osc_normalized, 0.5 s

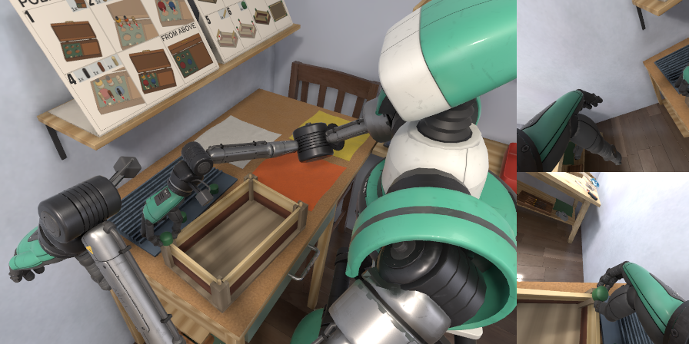R 539 79 906, -1 3 -100, 71 70 2, 20, tips 14 29 124, 23 65 124, 6 63 124, -10 43 56, -22 42 51. L 520 321 1112, 0 0 -100, -100 0 0, 96, tips 15 12 123, 21 -106 124, 4 -106 125, -13 -107 122, -28 -104 102. Base. Camera 146 525 1585, 25 -72 -65, -94 -33 0

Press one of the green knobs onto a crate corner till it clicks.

[0.000, -0.001, 0.071, 0.000, 0.000, 0.000, 0.89, -0.010, -0.049, 0.028, 0.001, 0.025, 0.006, 0.004, 0.019, 0.014, 0.000, 0.000, 0.000, 0.000, 0.000, 0.000, 0.000, 0.000, 0.000, 0.000, 0.000, 0.000, -1.00, 0.000, 0.000, 0.000, 0.000, 0.000, 0.000, 0.000, 0.000, 0.000, 0.000, 0.000, 0.000, 0.000, 0.000, 0.000, 0.000, 0.000, 0.000]
